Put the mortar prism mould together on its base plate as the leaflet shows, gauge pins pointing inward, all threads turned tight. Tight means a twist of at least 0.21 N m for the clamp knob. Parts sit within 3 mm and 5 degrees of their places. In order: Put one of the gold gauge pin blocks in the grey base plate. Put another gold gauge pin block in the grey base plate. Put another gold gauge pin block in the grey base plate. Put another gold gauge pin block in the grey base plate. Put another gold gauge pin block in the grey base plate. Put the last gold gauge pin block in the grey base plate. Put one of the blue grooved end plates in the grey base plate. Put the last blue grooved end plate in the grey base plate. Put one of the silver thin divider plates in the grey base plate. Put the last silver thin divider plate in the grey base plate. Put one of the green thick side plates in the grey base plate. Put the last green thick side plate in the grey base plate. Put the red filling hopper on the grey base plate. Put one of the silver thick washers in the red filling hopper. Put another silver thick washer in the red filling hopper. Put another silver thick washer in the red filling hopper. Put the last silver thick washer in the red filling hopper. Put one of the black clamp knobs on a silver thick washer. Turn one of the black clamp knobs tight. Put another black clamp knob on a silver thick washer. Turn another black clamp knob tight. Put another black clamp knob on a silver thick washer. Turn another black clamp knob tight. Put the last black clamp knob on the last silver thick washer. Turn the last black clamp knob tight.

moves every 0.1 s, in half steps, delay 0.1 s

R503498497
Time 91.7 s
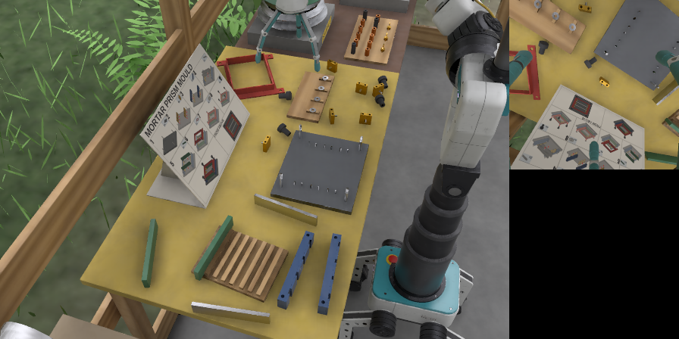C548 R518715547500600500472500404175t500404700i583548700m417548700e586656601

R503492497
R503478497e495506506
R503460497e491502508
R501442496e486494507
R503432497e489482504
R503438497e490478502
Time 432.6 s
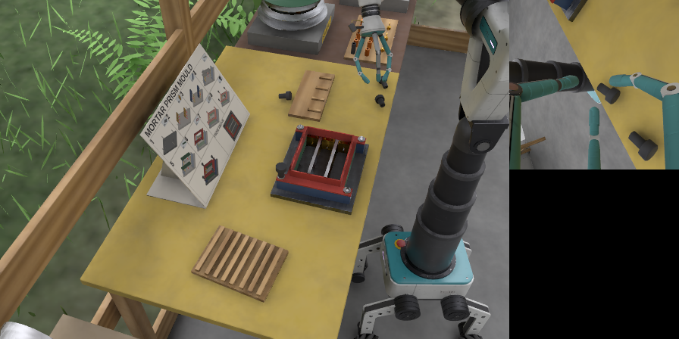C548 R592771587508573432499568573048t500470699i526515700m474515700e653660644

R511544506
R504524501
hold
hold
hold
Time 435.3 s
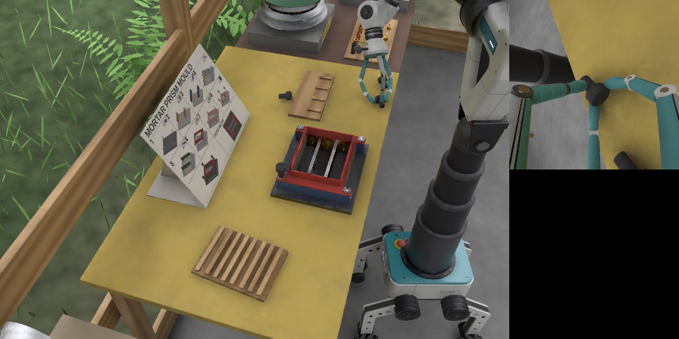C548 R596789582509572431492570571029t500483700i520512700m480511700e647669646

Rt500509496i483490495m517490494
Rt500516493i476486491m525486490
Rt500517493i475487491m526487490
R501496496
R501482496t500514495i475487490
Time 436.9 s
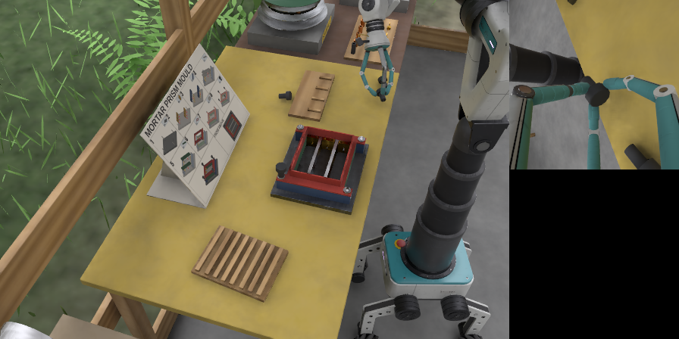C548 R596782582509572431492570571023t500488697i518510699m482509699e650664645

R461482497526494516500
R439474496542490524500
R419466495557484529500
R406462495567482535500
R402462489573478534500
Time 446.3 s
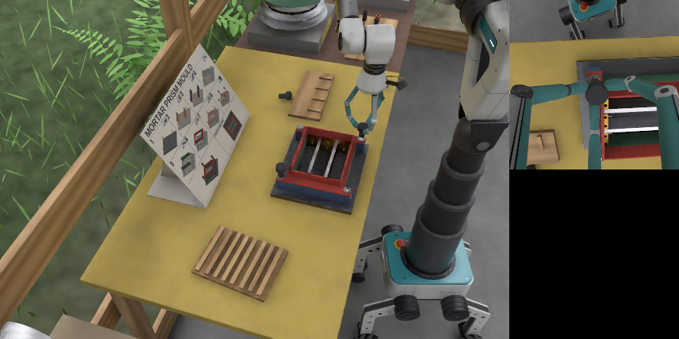C548 R571765524497600497423496436024t500485698i518511699m483511699e565677613

R501506498
hold
R501500496
R502500494
R505500494
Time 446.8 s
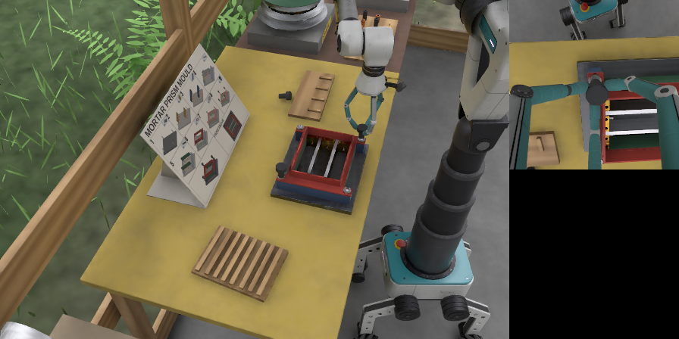C548 R571767524498600497423497436024t500485698i518511699m483511699e565678612

R507500498
R507500501
R503498503
R502498501
R498500499
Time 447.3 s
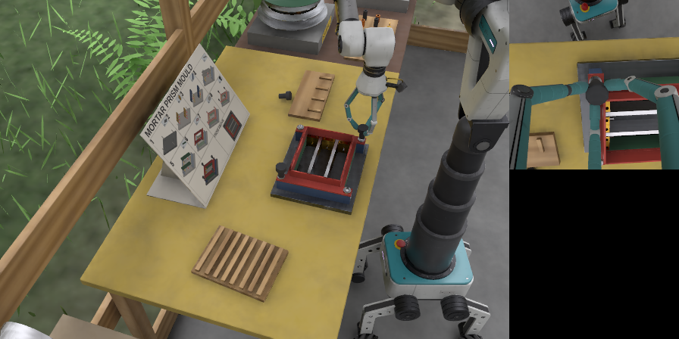C548 R572767524498600497423497436024t500485698i518512699m483511699e565678612

R500502497
R501504496
Rt500523492i460481481
hold
hold
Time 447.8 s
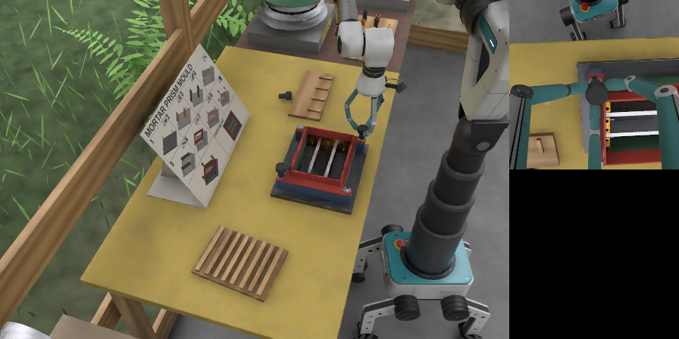C548 R571768524498600497423497436024t500485698i518511699m484511699e565679612

R499500492504544498500
R498500490507590495500
R496500489507626495500
R496500492503642497500e501520498
R498500493500648500500t500525491i461483482m539482481e508518506
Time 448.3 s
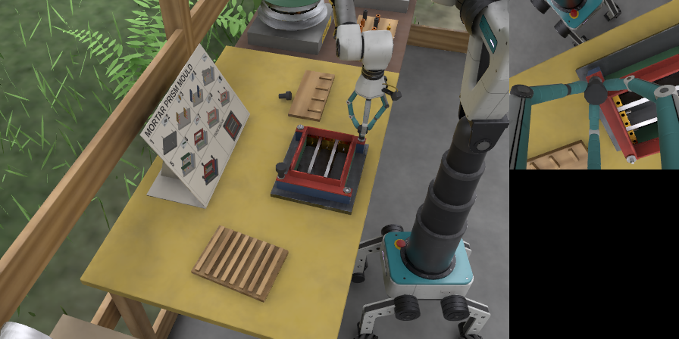C548 R571768524500600501402500479024t500484699i517510698m483510699e564681610

R498500496500650503500
R498500496500650503500
R497500497502650501500
R497500497500652500500
R498500499500652500500e515524513
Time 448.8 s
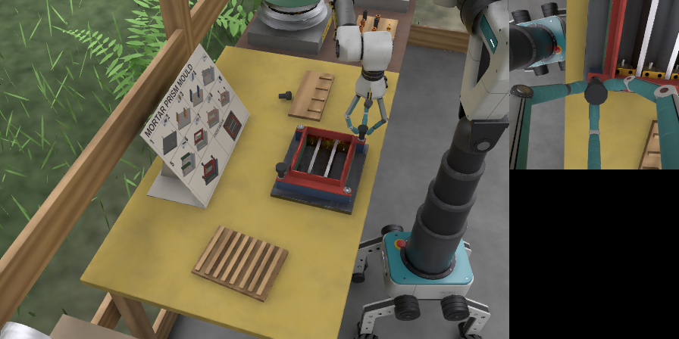C548 R571768523501600501434500575024t500484699i517510698m483510699e564685610

R500500500500652503500
R500500500502652501500
R502500501502652501500e514522511
R502500501500650500500
R502500501500650500500i460484481
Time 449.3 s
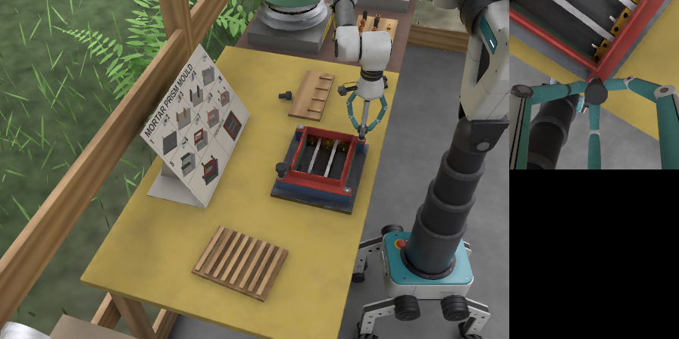C548 R571768523501600500535500594024t500484699i518510698m484510699e566691610

R503500503502650501500
R504500501502652501500e514526509
R506500499502652501500
R506500499500652500500
R507500498500650500500e513526506
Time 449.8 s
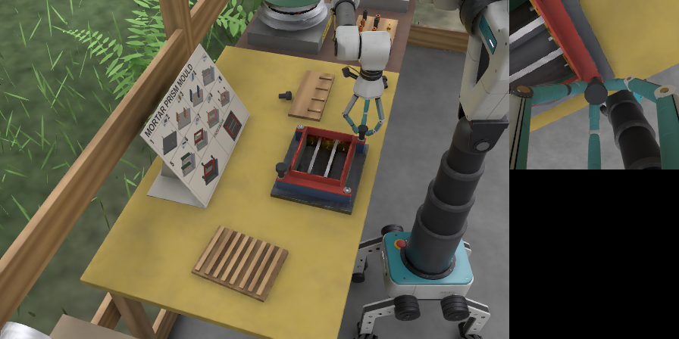C548 R570768523500600500599500514024t500484699i518511698m484510699e568696611

R507500498500650500500
R508500496500650500500
R507500495500650500500
R507500495500642500500e514528501
R505500494500604500500e510518503
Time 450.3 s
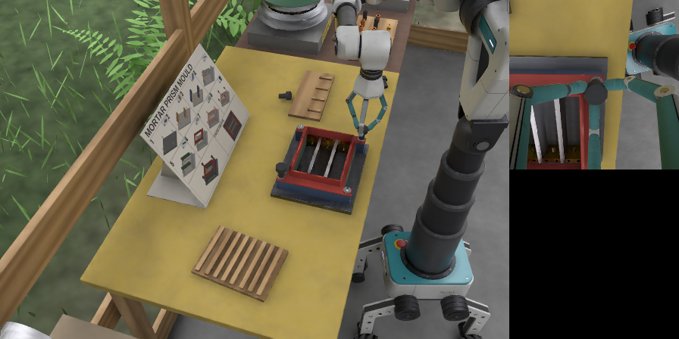C548 R570768524500600500560500420024t500484699i517510698m484510699e570702611

hold
hold
hold
R504500493500502500500
hold
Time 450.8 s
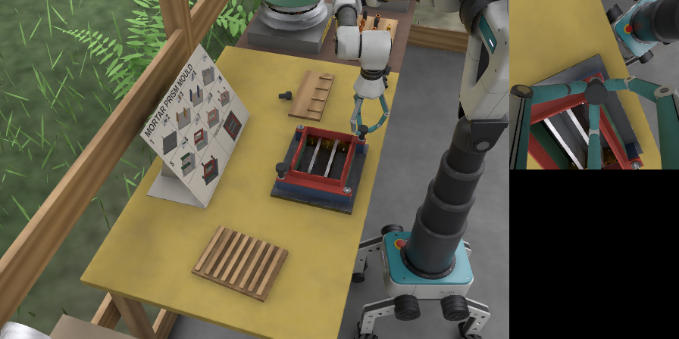C548 R571768524500600500529500404024t500484699i517510698m484510699e570704611

hold
Rt500512496i479492492m521490492
Rt500501500i500500501m500500501
Rt500499500i501501500m499501500
R505500494t500499500i501501500m499501500
Rt500499499i501502499m499502499
Ri502502500m498502500
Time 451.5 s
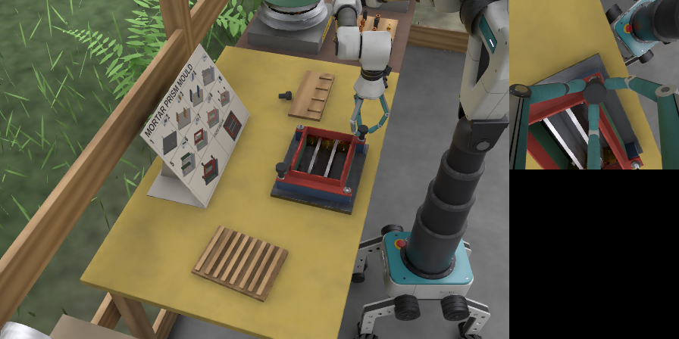C548 R571768523500600500528500404029t500480699i520511699m482510699e570704610

Rt500495500i504502501m496503501
Rt500493501i503501501m496502501
hold
Rt500498500
R501498498500474500500
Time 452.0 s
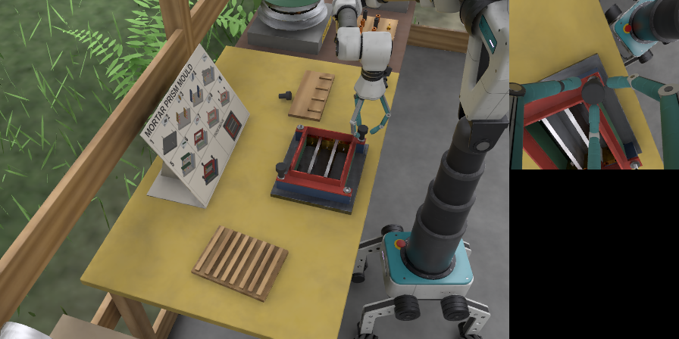C548 R571768523500600500528500404040t500473700i523513699m477513700e570704610

R501498498500428500500t500501500
R501498498500384500500
R501498498500360500500e497468510
R501498498500350500500
R503498497500348500500
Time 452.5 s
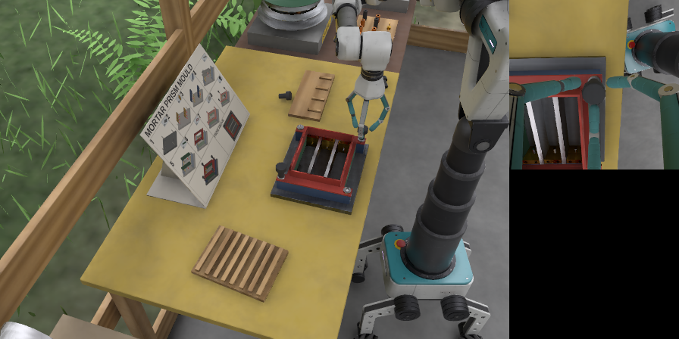C548 R571768523500600500573500432040t500473699i523513699m477513700e570702611

R503498497500346500500
R503498497500346500500e495466506
R501498498500346500500
R501498498500348500500
R501498498500348500500
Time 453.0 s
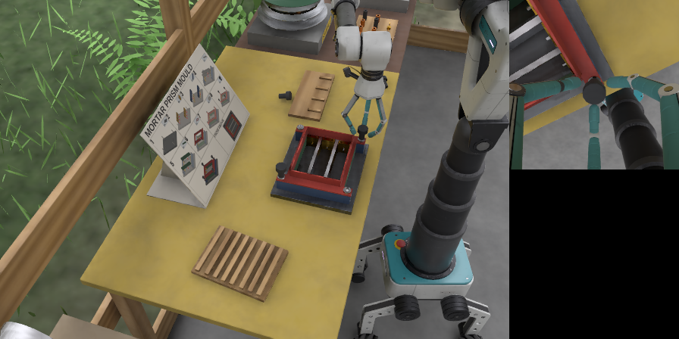C548 R571768523500600500594500534040t500473700i523513699m477513700e567695611

R503498497500346500500
R503498497500346500500e496468505
R503498497501346498500
R501498498500346500500
R501498498500346500500
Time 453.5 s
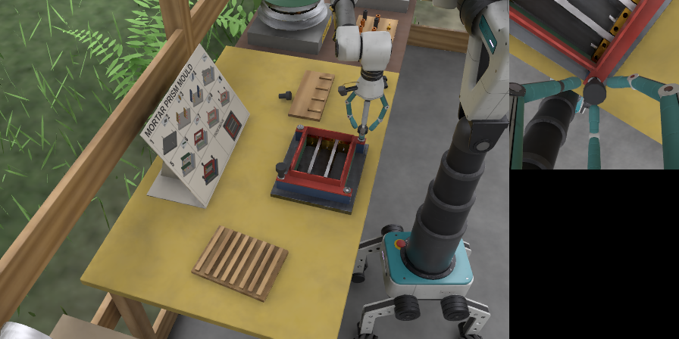C548 R571768523500600500513500599040t500473700i523513699m477513700e566690611

R501498498500348500500
R503498497500348500500e497472500
R503498497501348498500
R503498497501346498500
R503498497500346500500
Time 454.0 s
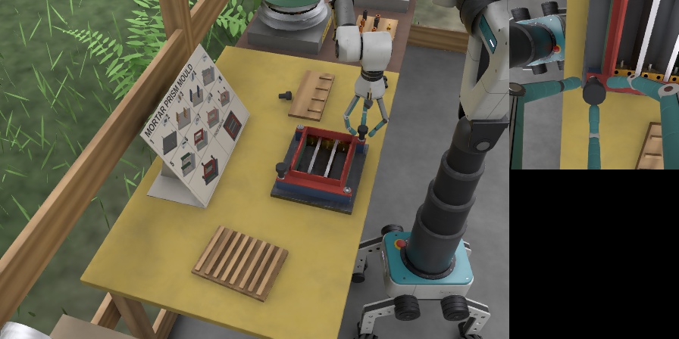C548 R571768523500600501418500557040t500473700i523513699m477513700e564684610

R501498498500346500500
R503498497500346500500e499470502
R503498497501346498500
R503498497501346498500
R503498497501348498500
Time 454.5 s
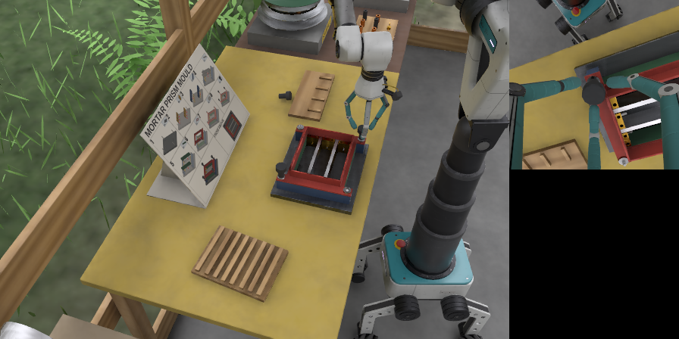C548 R571768523499600501412500452040t500473700i523513699m477513700e563679609

R501498498500374500500t500505500i496498500m504497500
R503498497500420500500
R503498497500462500500t500505500m504497500
Rt500505500i496498500m505498500
Rt500501500m505498500
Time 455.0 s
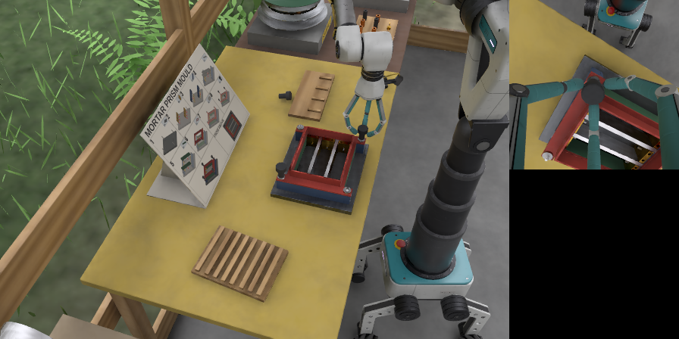C548 R571768523500600500471500404031t500478700i519511699m481511700e562676608

Ri497498501m501500500
Rt500502499i499500500m502499499
Rt500514496i486492495m516491494
Rt500525491i474485488m529484487
Rm528484488
R503498497500526500500t500522492
R503498497500574500500t500523492i474483488m529483487
